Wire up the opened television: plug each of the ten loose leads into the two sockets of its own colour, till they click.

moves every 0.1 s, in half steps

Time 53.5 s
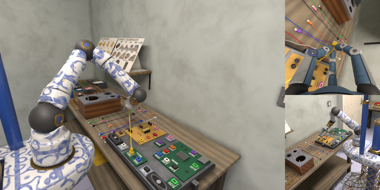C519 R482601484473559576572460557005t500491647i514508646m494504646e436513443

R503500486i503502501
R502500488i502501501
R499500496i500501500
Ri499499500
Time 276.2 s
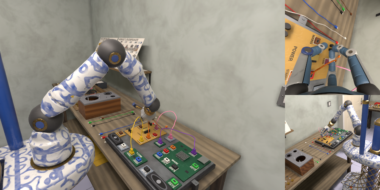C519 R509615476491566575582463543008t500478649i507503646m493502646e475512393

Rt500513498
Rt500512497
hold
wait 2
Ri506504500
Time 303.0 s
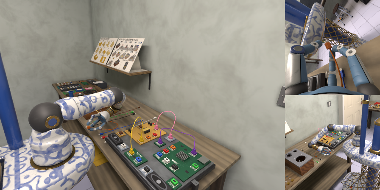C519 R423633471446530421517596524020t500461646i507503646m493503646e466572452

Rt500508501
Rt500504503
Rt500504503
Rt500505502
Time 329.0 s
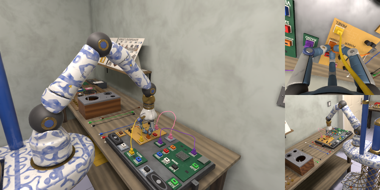C519 R512623449502600502452499588009t500485645i510506647m490505647e460506416

Rt500491500
Rt500490501
Rt500488502
Rt500491501
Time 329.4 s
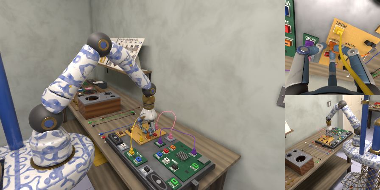C519 R512623449502600502452499588018t500472647i510506647m490506647e460506416

hold
hold
hold
hold
R497504509
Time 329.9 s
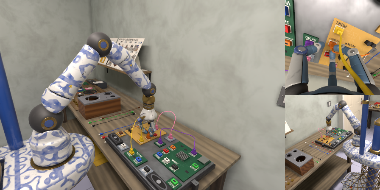C519 R512623449502600502453499588020t500468647i510506647m490506647e460506416

R494506517
R497504514
R499502504
hold
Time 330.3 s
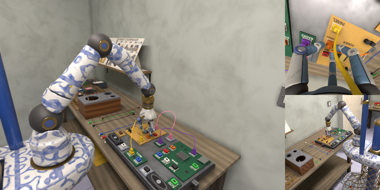C519 R511624451502600502452499588020t500468647i510506647m490506647e460506417

hold
Ri495497499m505497499
hold
Rm504498499
hold
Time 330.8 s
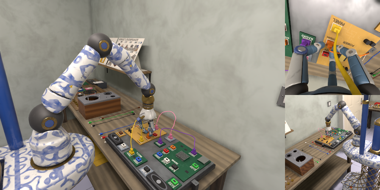C519 R511624451502600502452499588015t500468646i507504646m493503646e460506417

Ri498499499
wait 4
R492494499
R484488498
R478484496
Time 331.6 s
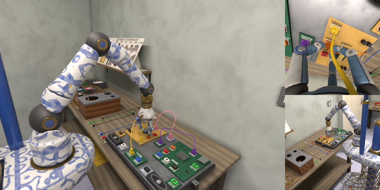C519 R509622451502600502452499588015t500468646i507504646m493503646e458505417

R474482495
R471480498504506506500
R469480504511516510500
R471482511520528520500
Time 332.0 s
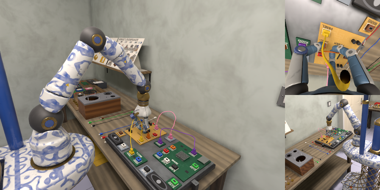C519 R502618451497600508460492591015t500468646i507503646m493503646e454501413

R473484516526536529500
R477488522528542534500
R482492527529544538500
R487494531527542542500e538520482
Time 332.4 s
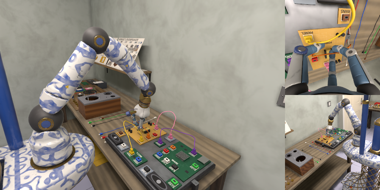C519 R497616457478592531496467594015t500468646i507503646m493503646e459502406

R490496533524540545500
R496498535522540546500
R500500534521538548500
R503502533518530545500
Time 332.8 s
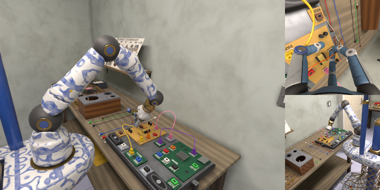C519 R495615466461575553536460584015t500468646i507503646m493503646e469508404

R504502529512522536500
R503502527509514522500
R503502522504508512500
R500500513
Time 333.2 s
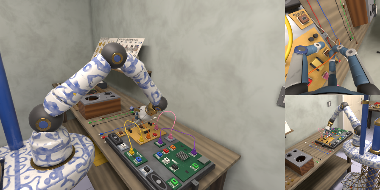C519 R496615471455566560550463579015t500468646i507503646m493503646e476515404

hold
hold
hold
hold
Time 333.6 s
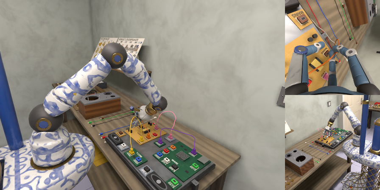C519 R496615471455566560550463578015t500468646i507503646m493503646e476515405

hold
R500500500
hold
hold
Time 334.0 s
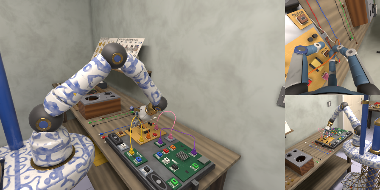C519 R496615471455566560550463578015t500468646i507503646m493503646e476515405

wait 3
Rt500506503
hold
Rt500506503
Rt500510500
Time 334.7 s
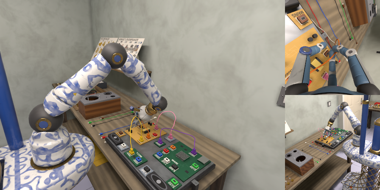C519 R496615471455566560550463578011t500474650i507503646m493503646e476515405

Rt500512499
Rt500513497
Rt500511497
hold
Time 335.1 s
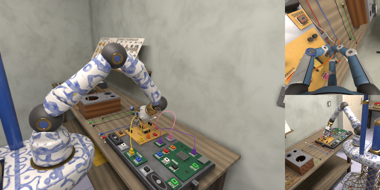C519 R496615471455566560550463578002t500488647i507503646m493503646e476515405

hold
Rt500502500
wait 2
Ri506503500
hold
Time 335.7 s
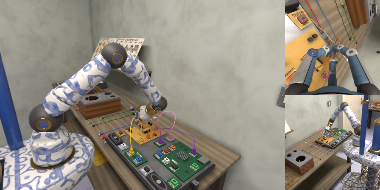C519 R496615471455566560550463578001t500491647i509505646m493504646e476515405

Ri506503500
Ri506504499
Ri506504500
Ri507505500
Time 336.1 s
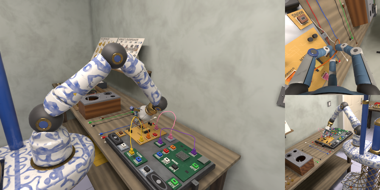C519 R496615471455566560550463578007t500491647i516509645m494504646e476515405

Ri507504501
hold
hold
hold
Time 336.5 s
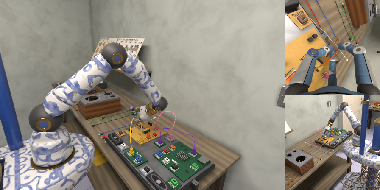C519 R496615471455566560550463578011t500491647i521512646m494504646e476515405

R498490512502502501500
R495480526502504501500
R490474535502508501500
R487472542504514501500
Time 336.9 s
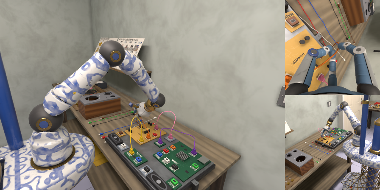C519 R494611477458565563554462575011t500491647i521512646m494504646e474513405

R484468550506518502500
R481468557505518504500
R476470566503514503500
R472474571504508501500
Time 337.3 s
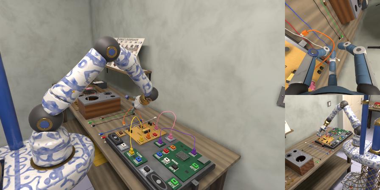C519 R490604491464562569563462568011t500491647i521512646m494504646e469509407

R472478571502504501500
R474484567
R474490561
R476494553
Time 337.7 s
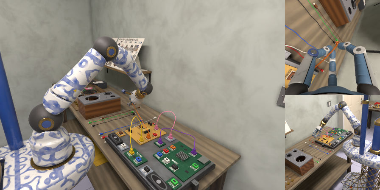C519 R484602505464562570563462567011t500491647i521512646m494504646e466509413

R481496542
R483500534
R488500528
R491500520
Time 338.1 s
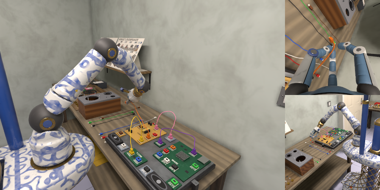C519 R481601512464562570563461567011t500491647i521512646m494504646e465511417

R494500511
hold
hold
hold
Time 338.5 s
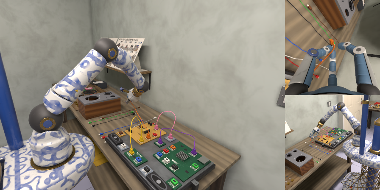C519 R480602513464562570563461567011t500491647i521512646m494504646e465511418

hold
hold
Ri493496500
hold
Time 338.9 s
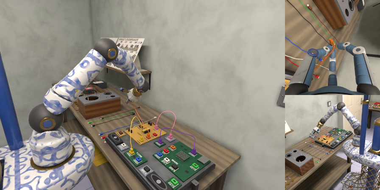C519 R480602513464562570563461567009t500491647i519511647m494504646e465511418

hold
hold
hold
hold
hold
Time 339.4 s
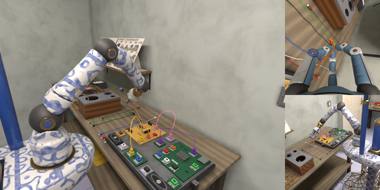C519 R480602513464562570563461567006t500491647i515508646m494504646e465511418

hold
hold
R496500511500488500500
R490500522500476500500
R490500526500472500500
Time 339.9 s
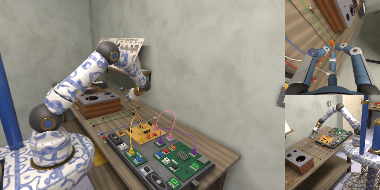C519 R478602516456562565555461574005t500491647i515508646m494504646e466514421

R491500524500472500500
R491500518500480500500
R493500512500488500500
R496498505
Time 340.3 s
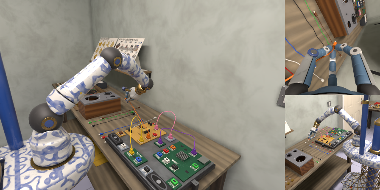C519 R477602519448562559545461581005t500491647i515508646m494504646e468520426

hold
R502500494
R507500488
R506500489
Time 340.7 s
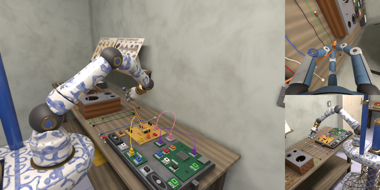C519 R477602518448562559545461581005t500491647i515508646m494504646e469519425

hold
hold
R500498500
hold
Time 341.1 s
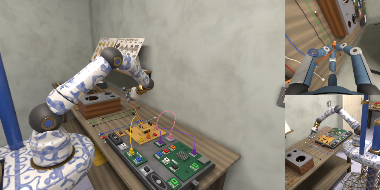C519 R478602517448562559545461581005t500491647i515508646m494504646e469519425

Ri499499500
Ri496498500
hold
Ri496498500
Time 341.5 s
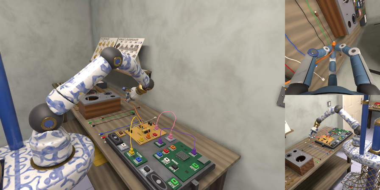C519 R478602517448562559545461581004t500491647i512507646m494504646e469519425

Ri496498500
Ri496498500
Ri496498500
hold
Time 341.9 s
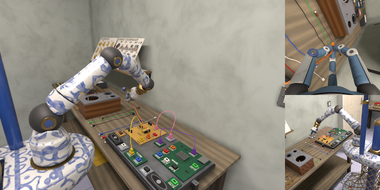C519 R478602517448562559545461581001t500491647i509505647m494504646e469519425

hold
hold
hold
hold
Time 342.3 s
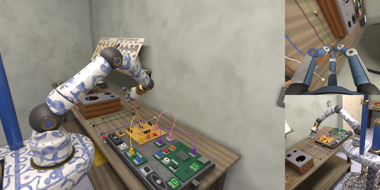C519 R478602517448562559545461581001t500491647i509505647m494504646e469519425

hold
hold
R508500484
R519500464e501490485
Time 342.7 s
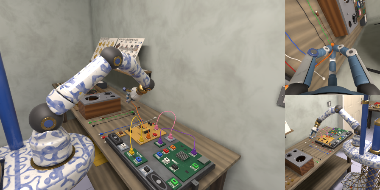C519 R479602515448562559545461581001t500491647i509505647m494504646e469519424

R527498450498502499500
R534498442492504499500
R544498431483508500500
R555498424476514502500
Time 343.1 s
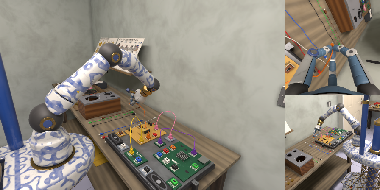C519 R488601501451567556549468581001t500491647i509505647m494504646e469515419

R562496416466522500500
R566494411460528500500
R568494408456532499500
R569496408456534497500
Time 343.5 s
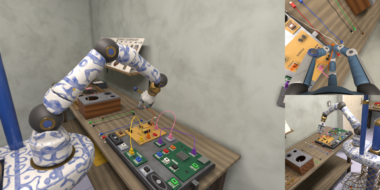C519 R503601481463582543566491574001t500491647i509505647m494504646e466511416

R569496410460536494500
R569496408460538492500
R570496406461538490500
R569496408462540488500
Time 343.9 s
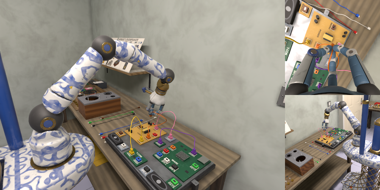C519 R519600461478594526585505553001t500491647i509505647m494504646e464508415

R569496408464540487500
R569496408467540486500e497506514
R569498410469540485500
R565502415474536484500
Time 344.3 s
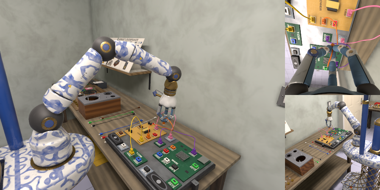C519 R535600440493599508597505524001t500491647i509505647m494504646e464509416

R557516425481526487500
R548536439486516491500
R531548460
R515554482497502497500
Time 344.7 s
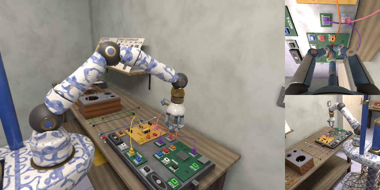C519 R544608429499600500599501514001t500491647i509505647m494504646e469514416

R506546494
R503534499
R498520499
hold
